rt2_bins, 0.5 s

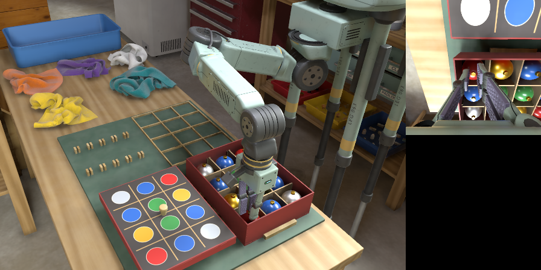R 634 289 83, 0 -1 -100, 1 -100 1, 16. Base. Camera 1076 776 751, -43 -69 -58, -86 52 2

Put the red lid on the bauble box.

0 134 125 143 128 128 128 222 128 128 128
